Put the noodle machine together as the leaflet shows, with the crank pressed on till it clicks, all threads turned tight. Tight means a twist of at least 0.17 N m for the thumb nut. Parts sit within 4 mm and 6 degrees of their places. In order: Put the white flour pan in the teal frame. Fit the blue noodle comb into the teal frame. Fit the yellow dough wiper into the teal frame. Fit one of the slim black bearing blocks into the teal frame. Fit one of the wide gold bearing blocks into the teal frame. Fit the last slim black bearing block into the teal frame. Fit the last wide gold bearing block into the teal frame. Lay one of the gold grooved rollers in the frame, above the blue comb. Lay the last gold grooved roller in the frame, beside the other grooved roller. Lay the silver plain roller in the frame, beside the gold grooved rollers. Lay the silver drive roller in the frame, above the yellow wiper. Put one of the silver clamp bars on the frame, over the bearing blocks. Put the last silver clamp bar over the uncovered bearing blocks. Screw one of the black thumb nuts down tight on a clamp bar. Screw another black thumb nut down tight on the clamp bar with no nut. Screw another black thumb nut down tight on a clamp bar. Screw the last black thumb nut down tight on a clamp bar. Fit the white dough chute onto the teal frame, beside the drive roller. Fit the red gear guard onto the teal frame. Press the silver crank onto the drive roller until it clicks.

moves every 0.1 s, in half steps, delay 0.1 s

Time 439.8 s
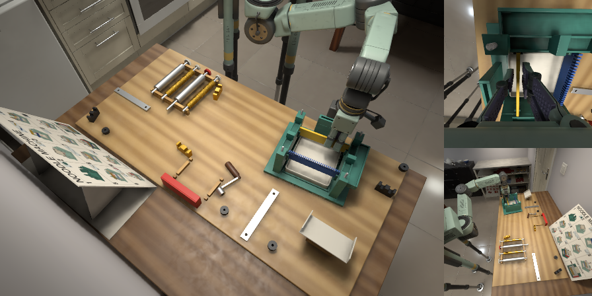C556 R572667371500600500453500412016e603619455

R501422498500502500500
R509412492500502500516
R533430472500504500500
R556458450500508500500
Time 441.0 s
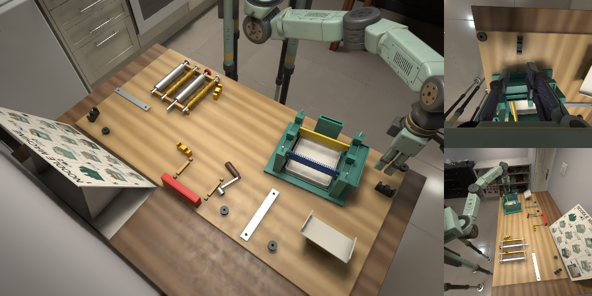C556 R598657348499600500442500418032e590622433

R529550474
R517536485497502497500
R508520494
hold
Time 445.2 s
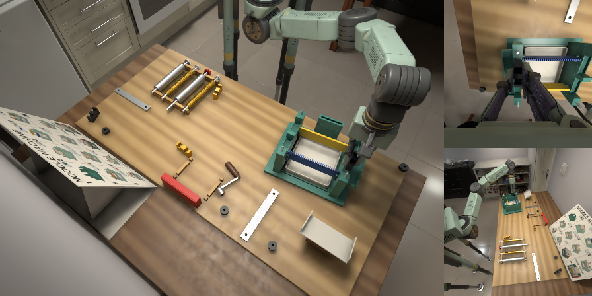C556 R574650347500600500412500548014e585618431

hold
hold
hold
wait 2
R500512500499500502500
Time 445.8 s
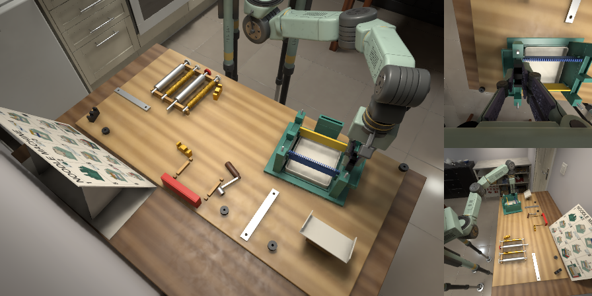C556 R574650347500600500412500548014e586618431

R500520500
R501514498
hold
R498500499
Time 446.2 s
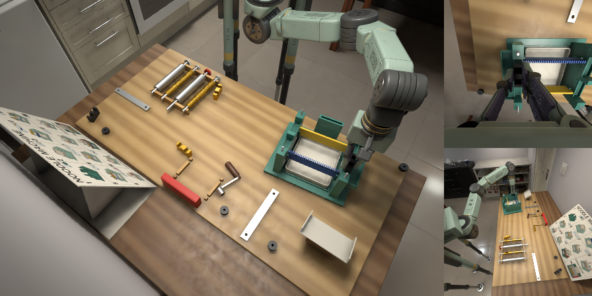C556 R574653347499600500412500548014e587620432

hold
R500502500
R500516500
R500530500
R500532500
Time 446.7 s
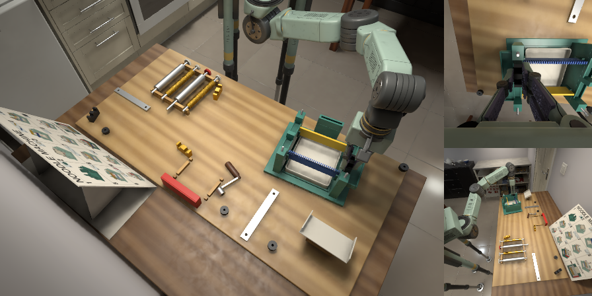C556 R574656347500600500412500548014e588620432

R500524500
R500512500
hold
hold
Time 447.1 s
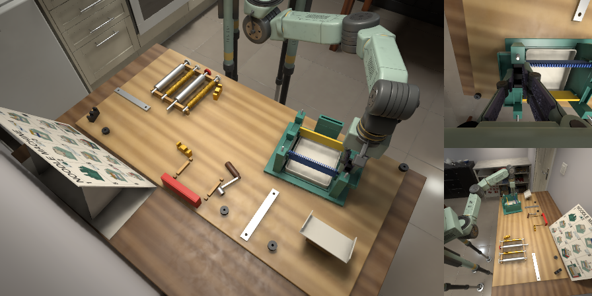C556 R574660347500600500412500548014e589623433

R500502500500500500510
hold
hold
R500500500
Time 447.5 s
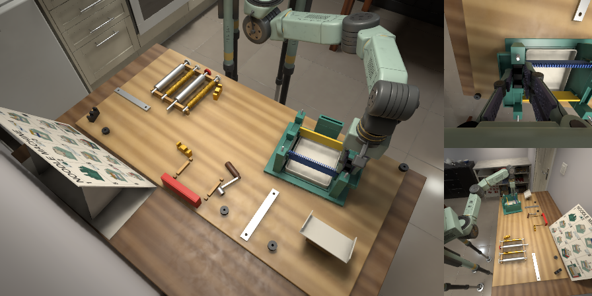C556 R574660347500600500412500548024e589623433

hold
hold
R500476500
R497450500500498500508
R481432505500494500500
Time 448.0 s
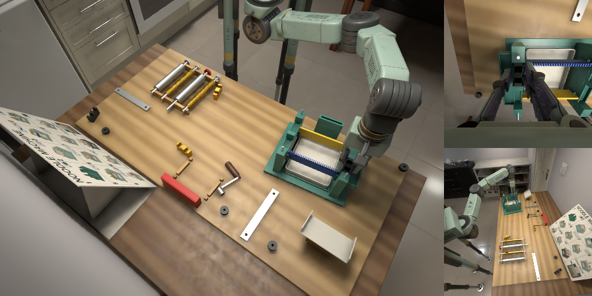C556 R574658347499600500412500548025e589622432

R460436511500486500500
R425458519500474500500
R398486528500464500500
R383500533500460500500
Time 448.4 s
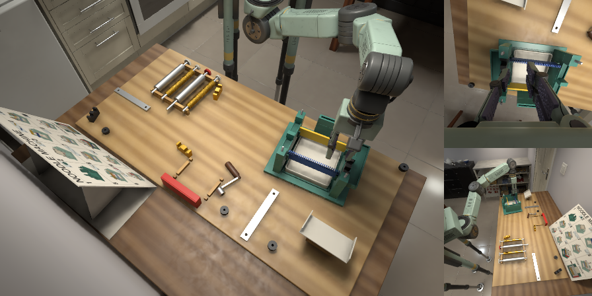C556 R562646350499600499406500535033e585615432

R381502535502460501500
R381500532502460501500
R381502532502460501500
R380504534500458500500
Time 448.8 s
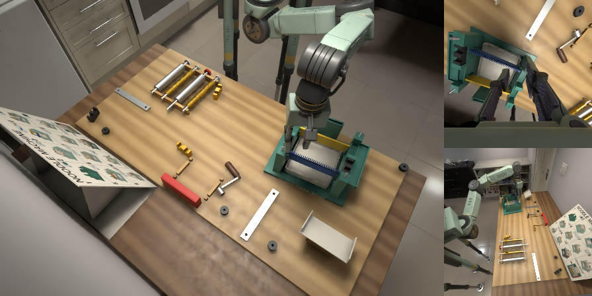C556 R536646357500600500400500505033e581611432

R384510532500460500500e465492479
R385524530500460503500e467516465
R388538530500460503500e466520462
R389544529502462501500e461518463
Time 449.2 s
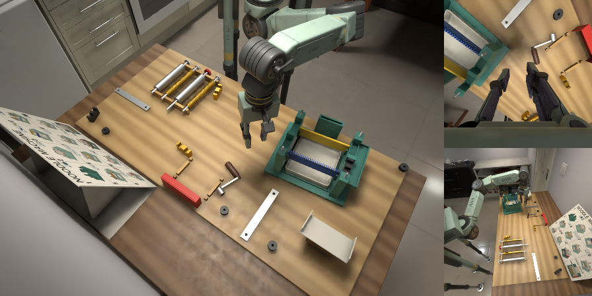C556 R511649364500600500403500475033e574610427

R391544530502462501500e453522459
R390546531499462502500e448520463
R390546531499462502500e441510468
R395540528500464500500e438518465
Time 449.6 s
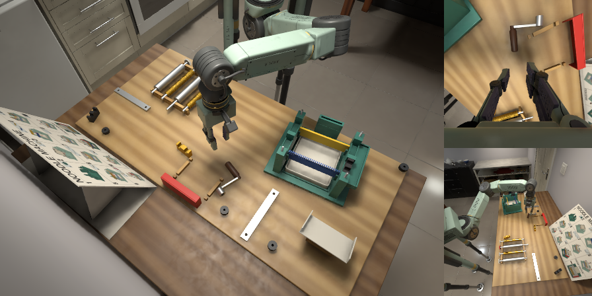C556 R486659371500600500414500449033e564614418

R400538527502464501500e438530462
R414536523500470503500e446526471
R431532519499476502500e454510483
R453524513499484502500
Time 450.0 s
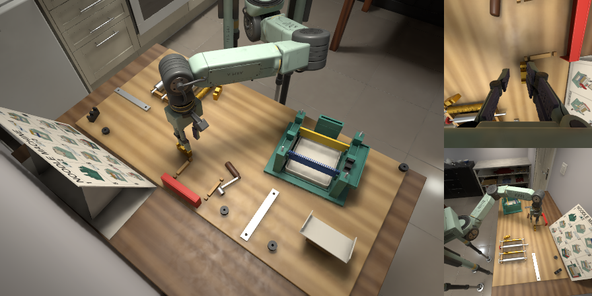C556 R468667376500600500428500431033e550618411

R474520507499490502500
R490512502
R497504500
hold
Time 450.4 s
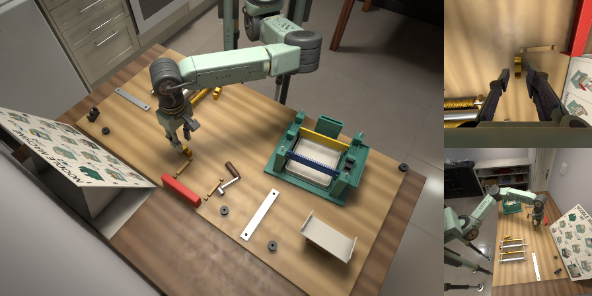C556 R461671378500600499434500425033e545619410

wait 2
R499526502
R499548502
R499550502
R500532500
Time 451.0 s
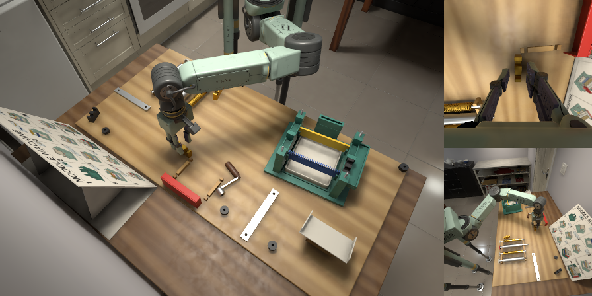C556 R461676378500600500434500425033e546621409

R500516500
hold
R500500500
R500500500500500500467
